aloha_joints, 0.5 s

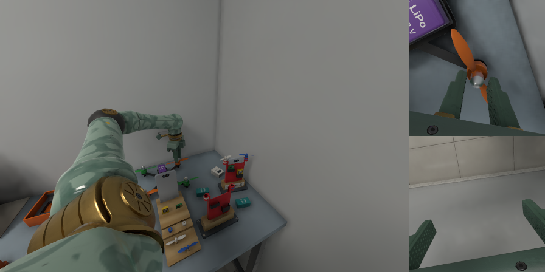R joints 153 80 -139 124 -116 105 -172, 398 -380 137, 0 0 -100, 0 100 0, 110. L joints 42 100 -51 76 129 -85 -42, 340 688 63, 0 0 -100, 69 72 0, 27. Torso joints 239. Base. Head 60 26. Camera 156 79 503, 45 78 -44, 86 -50 0
[0.732, 1.747, -0.894, 1.321, 2.258, -1.491, -0.739, 0.24, 2.662, 1.391, -2.421, 2.171, -2.025, 1.825, -3.004, 1.00, 0.239, 0.000, 0.000, 0.000, 1.044, 0.458]

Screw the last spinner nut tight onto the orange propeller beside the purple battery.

[0.741, 1.788, -0.835, 1.337, 2.303, -1.585, -0.701, 0.24, 2.663, 1.391, -2.421, 2.171, -2.025, 1.826, -3.004, 1.00, 0.239, 0.000, 0.000, 0.000, 1.043, 0.458]
